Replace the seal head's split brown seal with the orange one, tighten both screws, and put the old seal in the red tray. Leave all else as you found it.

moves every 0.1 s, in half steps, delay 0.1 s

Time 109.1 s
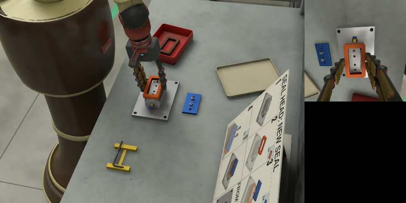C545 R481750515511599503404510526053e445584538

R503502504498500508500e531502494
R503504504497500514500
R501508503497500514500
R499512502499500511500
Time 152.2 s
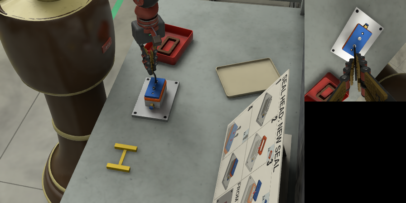C545 R480742527497600502407497464004e453573543

hold
R512498502503550499500
R528496504501598498500
R533496498500616500500
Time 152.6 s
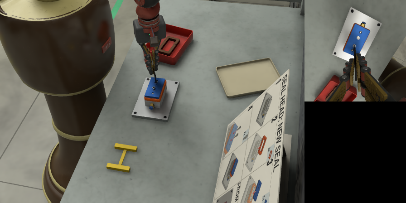C545 R482742527497600503401498488004e454574543

R533496490501618498500
R528496481501618498500
R524496477499616497500
R516496470499616497500
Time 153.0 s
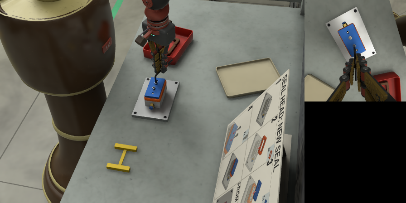C545 R490742525500600504428497570004e457575541

R511496467499618497500
R502496462501618498500
R495496463500616500500
R487498465500616500500
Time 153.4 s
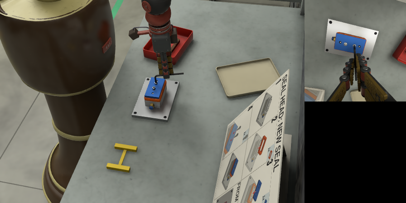C545 R492742517504600503509497600004e458575537

R481498469500618500500
R473498474502616501500
R469498478502612501500
R467498486502610501500
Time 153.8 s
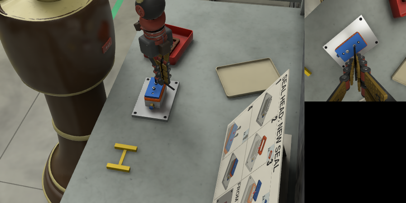C545 R488742511505600500583496556004e457574533

R464498494500608500500
R465498501500604500500
R467498507502602501500
R469498510504602502500
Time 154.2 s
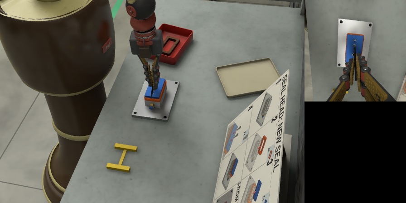C545 R481742510504600496598496480004e455572531

R473498517504604502500
R476498523502604501500
R481496526502604501500
R485496531502606501500
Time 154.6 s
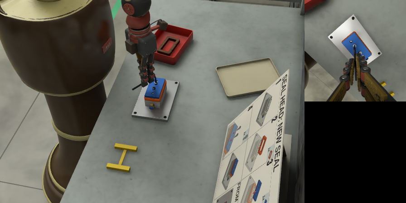C545 R476742513500600496563497423004e452572534

R491498534503610499500
R496496532501606498500
R500486509500532500500
R499476481502442501500
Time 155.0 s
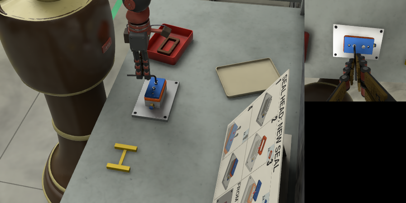C545 R474742520497600497485497401004e449573540

R499480468502400501500
R504492463500392500500
R512498470498392499500
R519498474498394499500
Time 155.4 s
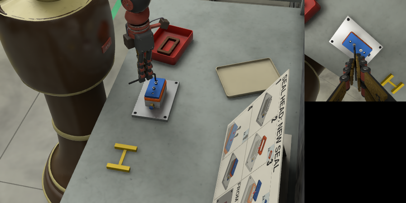C545 R475739514499600497546498411004e449570537

R523496478497396501500
R527496483497396501500
R531496490498394499500
R534498496500392500500
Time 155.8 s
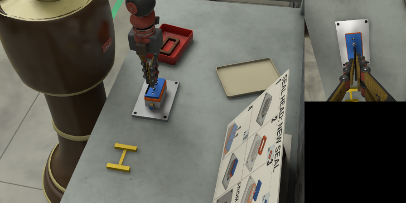C545 R481739509502600497598497480004e452571533

R535498503500390500500
R535496510498390499500
R532496520498390499500
R529498527500390500500
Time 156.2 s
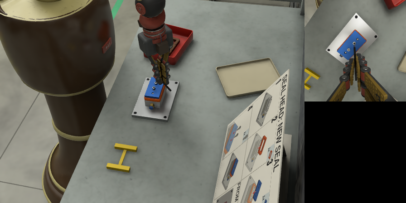C545 R488739509504600499586497550004e456572533

R523498533500390500500
R517498536500390500500
R507498541500390500500
R500498541500390500500
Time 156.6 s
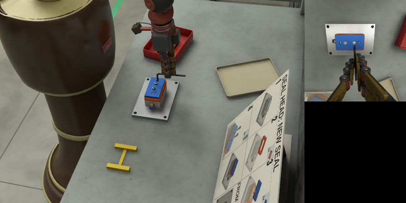C545 R494739516503600502521498598004e458573537

R489500542500390500500
R481500540500392500500
R479498530500410500500
R483498518500438500500
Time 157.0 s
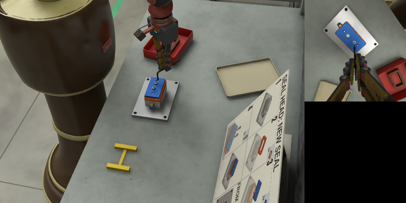C545 R492740526500600503435498576004e458573542

R489498508501466498500
hold
R496498500502498501500
hold
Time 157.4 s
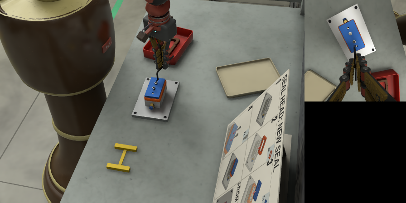C545 R490740528500600504420498560004e457573543

R498498499500500500500
hold
R493498496498498499500
R489500492499496497500
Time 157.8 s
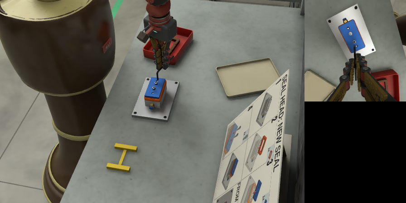C545 R490740527500600504420498560004e457573543

R488500489499496497500
R491500491
R496500495498498499500
R498504499
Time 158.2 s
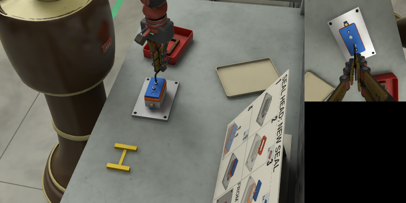C545 R488741526501600503419499558004e456573542

R498504499500502500500
R501504498500508500500
hold
R498500499
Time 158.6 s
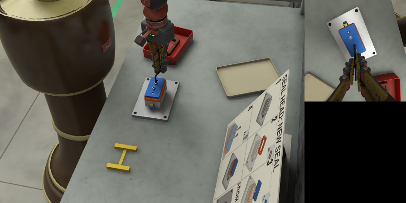C545 R489742525501600503420499560004e457574541

R498500499499500497500
hold
hold
R507498488501548498500
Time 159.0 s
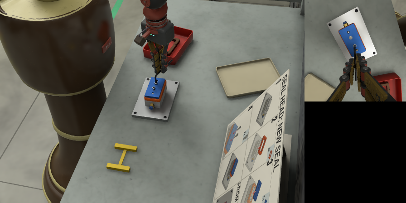C545 R489742525501600502421500561004e457574542

R518496476501596498500
R516496467502614501500
R508496465501614498500
R499496465499614497500
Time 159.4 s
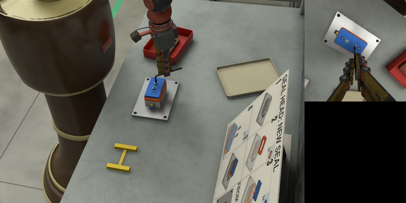C545 R492742520502600502477498597004e459575539

R491496466497614496500
R486496467498614499500
R480496471500614500500
R472496476500614500500
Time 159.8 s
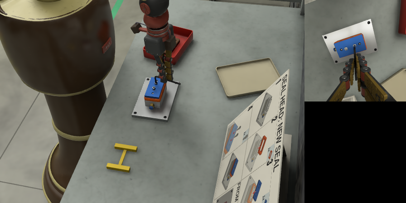C545 R490742513504600499559499581004e458574535

R469496481500616500500
R466496488500616500500
R463496496501614498500
R464496503501612498500
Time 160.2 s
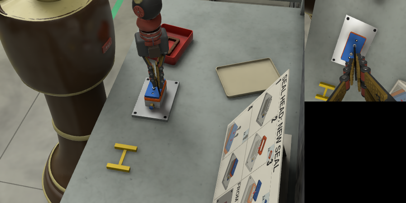C545 R484742509502600497600498507004e456574533

R467496510500612500500
R470496518502612501500
R473496524501614498500
R479498530501616498500
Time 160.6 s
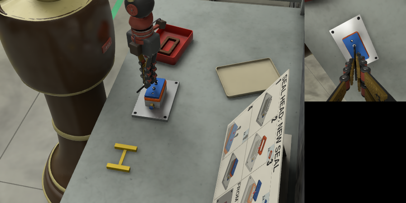C545 R478742511499600496578498438004e451574535

R485496531503610499500
R493490521503572499500
R498482508501522498500
R501478489501464498500e487490502
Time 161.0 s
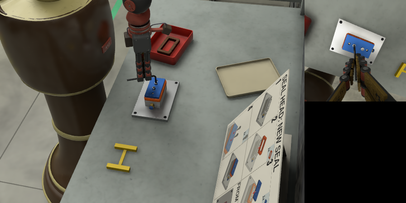C545 R475741517497600497515498401004e448574540

R505482475502418501500e493494492
R510488469499398502500
R517494468499394502500
R521498475499392502500
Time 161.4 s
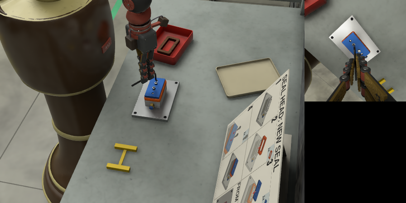C545 R477738512499600497568498427004e446572539

R527496476499392502500
R529494484497392501500
R530494491498392499500
R531496497500392500500
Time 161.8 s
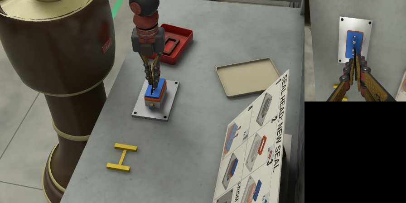C545 R483738507501600496600499500004e450572536

R530496503500394500500
R529496509500394500500
R525496516500392500500
R520498522500392500500
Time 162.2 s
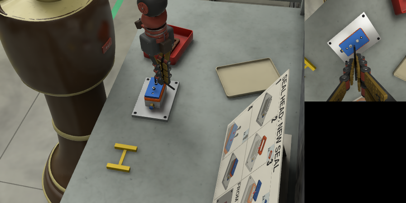C545 R490738508503600499569499572004e453573535

R514498528498392499500
R506498531498392499500
R500498534499392502500
R491500534499392502500
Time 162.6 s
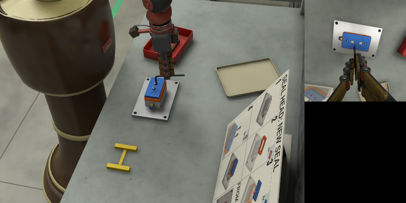C545 R493738514503600501494500600004e454573538

R483500534500392500500
R474502531500394500500
R469500527500396500500
R472500519500416500500
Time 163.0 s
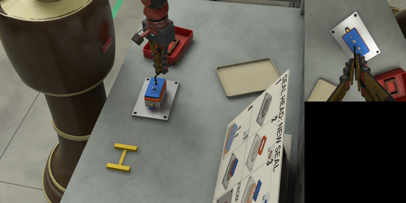C545 R489739521501600502424500565004e453573541

R479498509500444500500
R486498504501472503500
hold
R498498499500498500500
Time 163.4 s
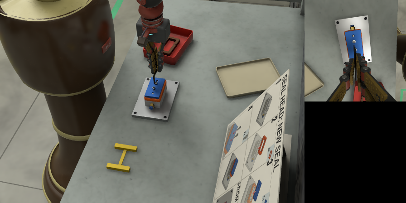C545 R485739523500600503406499534004e452573542

hold
hold
hold
hold
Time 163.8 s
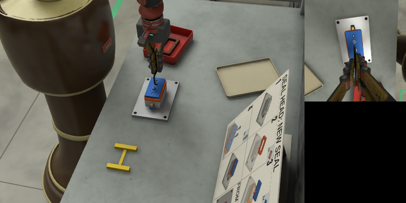C545 R485739523500600503406499533004e452573542

R493498492500490500500
R489500487502480501500
R488502489501482503500
R492502493499490502500
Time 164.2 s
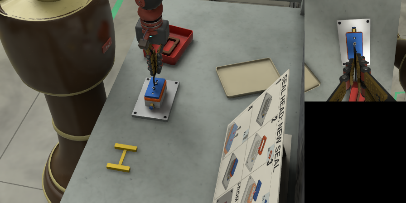C545 R484740521499600504403498524004e451573541

R495502497500494500500
R497504501
R499504502500504500500
R500504500500508500500
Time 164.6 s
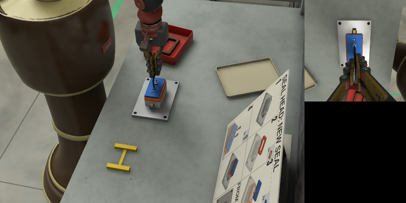C545 R484741521498600503402498521004e452574540

hold
hold
R513496493501550498500
R527494485501598498500
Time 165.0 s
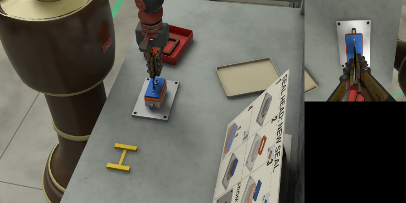C545 R484741521499600503404498529004e453575540

R527496476500616500500
R520496472500616500500
R513496468499616497500
R506496464499616497500
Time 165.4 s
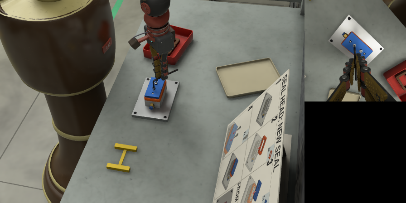C545 R490741516501600504450497587004e455575537

R497496464498614499500
R491496466500614500500
R483496468500616500500
R477496471500616500500
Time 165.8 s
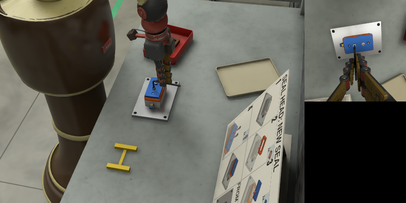C545 R490741508504600501545497589004e455575533

R471496477500612500500
R467496484500610500500e492500493
R466496491500608500500e490500497
R467496498500606500500
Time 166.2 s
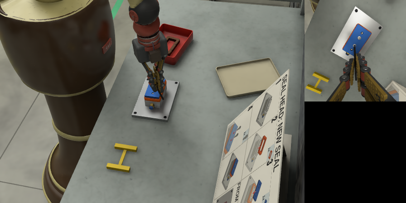C545 R484741503504600498597497525004e453574530

R468496505502606501500
R469498510502606501500
R471498516502606501500
R474498522503606499500
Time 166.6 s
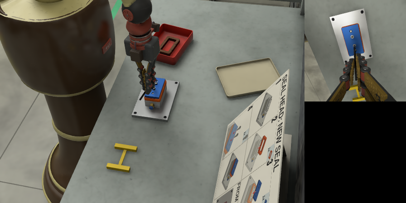C545 R478741504501600496590497457004e450573531

R478496527501608498500
R485496531500610500500
R491496534503612499500
R499498536501614498500
